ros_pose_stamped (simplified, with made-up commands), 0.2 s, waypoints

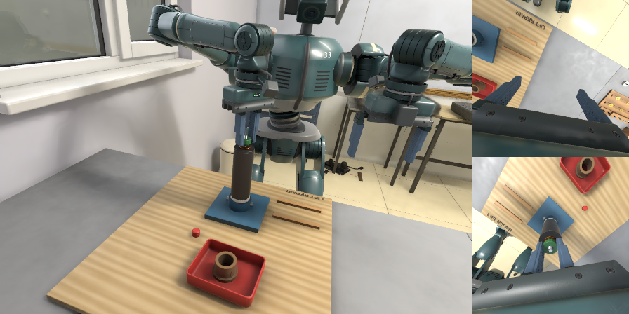R 478 -159 220, 0 0 -100, 66 -75 0, 25. L 510 133 230, 0 0 -100, 0 100 0, 110. Base. Camera 1045 -143 456, -89 -5 -45, -10 99 7
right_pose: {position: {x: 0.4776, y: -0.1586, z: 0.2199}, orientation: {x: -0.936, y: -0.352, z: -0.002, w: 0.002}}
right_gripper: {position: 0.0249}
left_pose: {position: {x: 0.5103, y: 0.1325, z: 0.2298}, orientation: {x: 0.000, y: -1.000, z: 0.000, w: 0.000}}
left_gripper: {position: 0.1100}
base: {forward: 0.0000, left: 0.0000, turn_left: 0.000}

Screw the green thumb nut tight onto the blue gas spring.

right_pose: {position: {x: 0.4776, y: -0.1586, z: 0.2199}, orientation: {x: -0.994, y: -0.109, z: 0.003, w: 0.001}}
right_gripper: {position: 0.0012}
left_pose: {position: {x: 0.5104, y: 0.1322, z: 0.2300}, orientation: {x: 0.000, y: -1.000, z: 0.000, w: 0.000}}
base: {forward: 0.0009, left: 0.0005, turn_left: 0.000}
